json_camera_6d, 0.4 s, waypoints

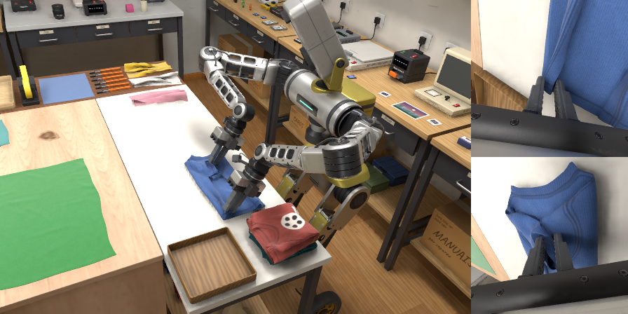R -76 13 1468, -51 81 30, 74 23 63, 16. L -17 159 1280, -53 80 28, 72 26 64, 17. Base. Camera 1767, 5 -81 -58
{"right": {"position": [-0.076, 0.013, 1.468], "rotation": [-0.441, -0.539, 0.718, 0.742, 0.231, 0.630], "gripper": 0.016}, "left": {"position": [-0.017, 0.159, 1.280], "rotation": [-0.437, -0.541, 0.719, 0.725, 0.262, 0.637], "gripper": 0.017}, "base": [0.000, 0.000, 0.000]}

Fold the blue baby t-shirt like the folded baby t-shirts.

{"right": {"position": [-0.065, 0.013, 1.470], "rotation": [-0.436, -0.543, 0.718, 0.819, 0.092, 0.567], "gripper": 0.019}, "left": {"position": [-0.010, 0.158, 1.283], "rotation": [-0.438, -0.542, 0.717, 0.821, 0.084, 0.564], "gripper": 0.017}, "base": [0.000, 0.000, 0.000]}
